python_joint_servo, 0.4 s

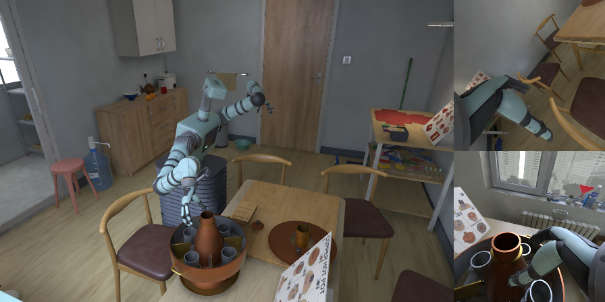R joints 16 70 45 91 66 -115 122, 440 -722 1006, 57 -10 -81, -18 -98 0, 75, tips 13 -4 104, 17 83 105, 3 83 105. L joints 134 19 85 125 31 143 5, 350 445 1069, 0 1 -100, -100 9 0, 81, tips 13 10 103, 18 -89 104, 3 -90 105. Torso joints 146. Base. Camera 876 -1447 1658, -36 83 -42, 92 39 -1
right.servo_j([0.284, 1.221, 0.790, 1.584, 1.144, -2.011, 2.123])
right.gripper.move(0.075)
right.move_thumb(0.013, -0.004, 0.104)
right.move_index(0.017, 0.083, 0.105)
right.move_middle(0.003, 0.083, 0.105)
left.servo_j([2.335, 0.337, 1.489, 2.174, 0.539, 2.496, 0.094])
left.gripper.move(0.081)
left.move_thumb(0.013, 0.010, 0.103)
left.move_index(0.018, -0.089, 0.104)
left.move_middle(0.003, -0.090, 0.105)
torso.move(0.146)
base.move(0.000, 0.000, 0.000)

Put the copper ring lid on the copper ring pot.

right.servo_j([0.200, 1.168, 0.917, 1.805, 1.325, -2.239, 2.225])
right.move_thumb(0.013, -0.005, 0.104)
right.move_index(0.018, 0.083, 0.105)
left.servo_j([2.333, 0.337, 1.490, 2.173, 0.540, 2.497, 0.095])
